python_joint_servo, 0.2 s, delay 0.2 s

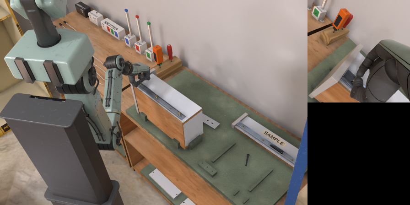R joints -8 3 118 -23 -89 27, 567 3 1019, -1 -6 -100, 90 -44 2, 0, tips 23 44 129, 25 66 131, 8 54 76, -13 52 67. Torso joints 794. Base. Camera -665 -580 2252, 64 28 -71, 27 -95 -13
arm.servo_j([-0.143, 0.057, 2.052, -0.395, -1.555, 0.472])
arm.gripper.move(0.000)
arm.move_thumb(0.023, 0.044, 0.129)
arm.move_index(0.025, 0.066, 0.131)
arm.move_middle(0.008, 0.054, 0.076)
arm.move_ring(-0.013, 0.052, 0.067)
torso.move(0.794)
base.move(0.000, 0.000, 0.000)

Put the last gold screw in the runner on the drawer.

arm.servo_j([-0.141, 0.050, 2.048, -0.395, -1.545, 0.475])
arm.move_thumb(0.023, 0.047, 0.128)
arm.move_index(0.025, 0.062, 0.129)
arm.move_middle(0.008, 0.053, 0.078)
arm.move_ring(-0.013, 0.051, 0.070)
